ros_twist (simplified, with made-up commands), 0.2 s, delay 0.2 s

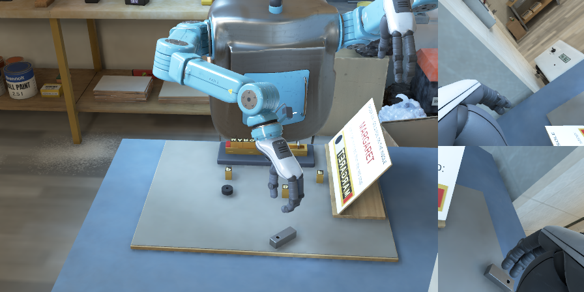R 712 -83 87, 3 -10 -100, 91 42 -2, 36, tips 15 19 124, 24 70 125, 6 70 125. L 628 149 347, 0 0 -100, -100 0 0, 96, tips 15 12 123, 21 -106 124, 4 -106 125. Camera 1634 -278 816, -84 6 -53, 9 100 -3

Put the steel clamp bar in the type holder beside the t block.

right_twist: {linear: {x: 0.042, y: -0.009, z: -0.028}, angular: {x: -0.01, y: 0.00, z: 0.13}}
right_gripper: {position: 0.034}
right_thumb: {thumb_x: -0.001, thumb_y: -0.010, thumb_z: 0.000}
right_index: {index_x: 0.000, index_y: 0.006, index_z: 0.005}
right_middle: {middle_x: 0.005, middle_y: 0.005, middle_z: 0.000}
left_twist: {linear: {x: 0.000, y: 0.000, z: 0.000}, angular: {x: 0.00, y: 0.00, z: 0.00}}
left_gripper: {position: 0.096}
left_thumb: {thumb_x: 0.000, thumb_y: 0.000, thumb_z: 0.000}
left_index: {index_x: 0.000, index_y: 0.000, index_z: 0.000}
left_middle: {middle_x: 0.000, middle_y: 0.000, middle_z: 0.000}
